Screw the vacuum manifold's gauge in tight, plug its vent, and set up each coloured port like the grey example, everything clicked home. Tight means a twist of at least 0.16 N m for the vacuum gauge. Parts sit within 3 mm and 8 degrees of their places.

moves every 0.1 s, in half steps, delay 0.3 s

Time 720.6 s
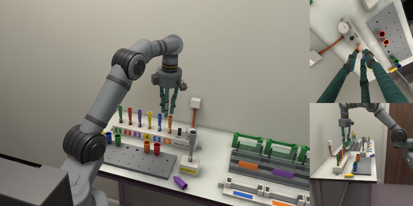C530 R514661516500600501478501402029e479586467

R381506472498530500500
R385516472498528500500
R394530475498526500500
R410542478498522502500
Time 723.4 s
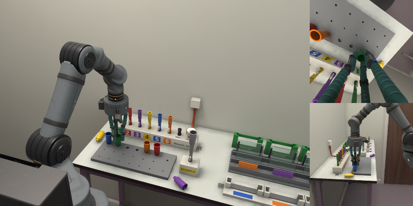C530 R466689505500600500440500420025e445581462

R500446502500496500500
R500418504500492500500
R501396508500488500500
R500384518500484500500e494484482
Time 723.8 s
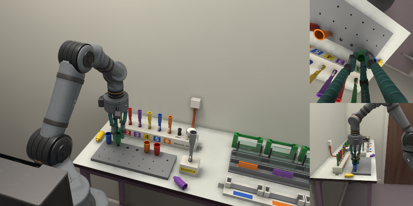C530 R465683505500600500442500419025e444578459

R501386532498482502500e504496504
R500410548498484502500
R501438564498484500500
R501468586500484500500
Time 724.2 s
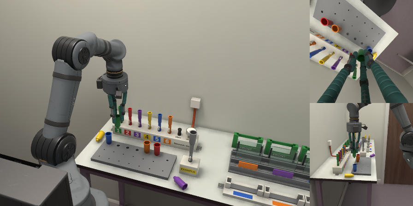C530 R466659509500600500450501413025e443575455

R501486604500486502500
R500502598502488502500
R503508578502492500500
R500510546
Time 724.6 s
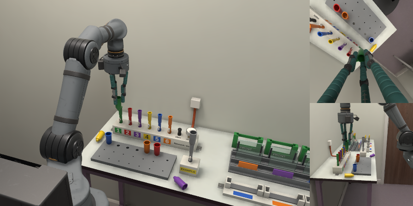C530 R465650526500600499460499408025e450582470

R500512520502498502500
hold
R500502500502500500500
hold
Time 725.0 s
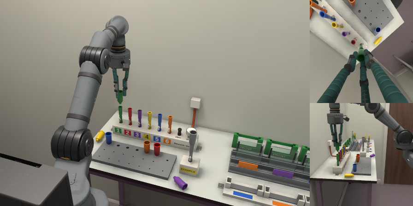C530 R465652537500600499464499407025e454590481

hold
R502508500
R500514500
R498516500502500500500
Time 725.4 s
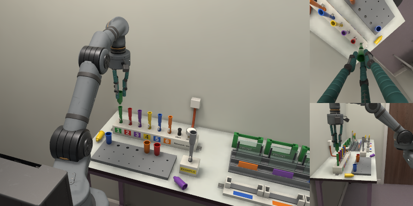C530 R465652537500600500464500407025e453590480

R498516500
R500516500
R500516500
R502516500
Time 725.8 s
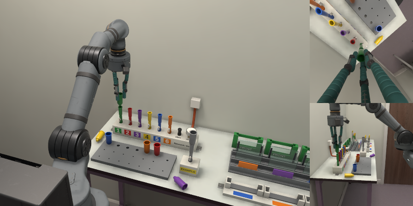C530 R465655537500600501464501407025e452589479

R500516500
R500516500
R500522500
R500530502
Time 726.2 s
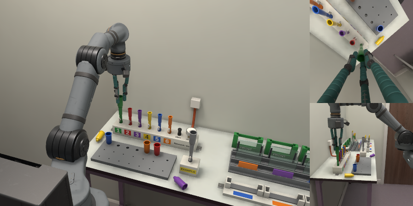C530 R465658537500600501464501407025e451589479

R500534502
R500534502496500500500
hold
R500522504
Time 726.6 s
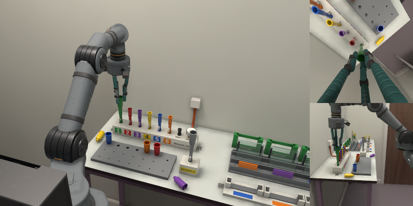C530 R465658536501600503464503407025e451588478

R500510502
R500504502
R500502502
R500500500
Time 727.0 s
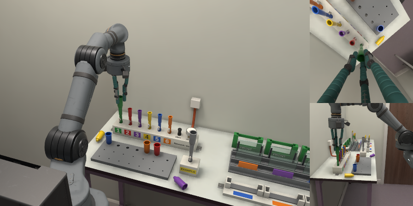C530 R465658537501600502464502407025e451589478

hold
hold
R500502500
R500504500500500500512
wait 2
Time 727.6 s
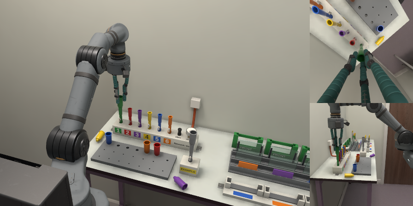C530 R465658537500600501464501407025e452589479

hold
hold
hold
R500494500
